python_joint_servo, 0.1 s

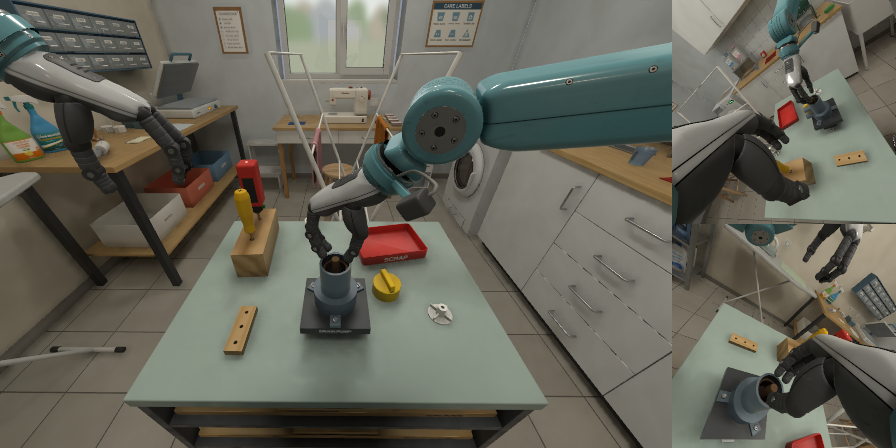R joints 140 27 -112 106 117 -42 7, 475 -1 1037, 0 0 -100, 43 91 0, 24, tips 15 27 124, 23 66 126, 6 66 125. L joints 97 43 -29 90 98 -112 -13, 491 253 1152, 0 0 -100, -42 91 0, 64, tips 15 -7 125, 24 -86 126, 6 -86 125. Torso joints 213. Base. Head 0 35. Camera 197 0 1283, 82 0 -57, 0 -100 0
right.servo_j([2.435, 0.466, -1.954, 1.854, 2.037, -0.734, 0.129])
right.gripper.move(0.024)
right.move_thumb(0.015, 0.027, 0.124)
right.move_index(0.023, 0.066, 0.126)
right.move_middle(0.006, 0.066, 0.125)
left.servo_j([1.694, 0.744, -0.504, 1.577, 1.716, -1.959, -0.226])
left.gripper.move(0.064)
left.move_thumb(0.015, -0.007, 0.125)
left.move_index(0.024, -0.086, 0.126)
left.move_middle(0.006, -0.086, 0.125)
torso.move(0.213)
base.move(0.000, 0.000, 0.000)
head.move(-0.001, 0.612)

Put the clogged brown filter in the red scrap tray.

right.servo_j([2.418, 0.464, -1.971, 1.868, 2.006, -0.707, 0.144])
right.gripper.move(0.017)
right.move_thumb(0.015, 0.031, 0.124)
right.move_index(0.023, 0.061, 0.126)
right.move_middle(0.006, 0.062, 0.125)
left.servo_j([1.694, 0.745, -0.503, 1.578, 1.717, -1.959, -0.226])
left.move_thumb(0.015, -0.008, 0.124)
left.move_middle(0.006, -0.087, 0.125)
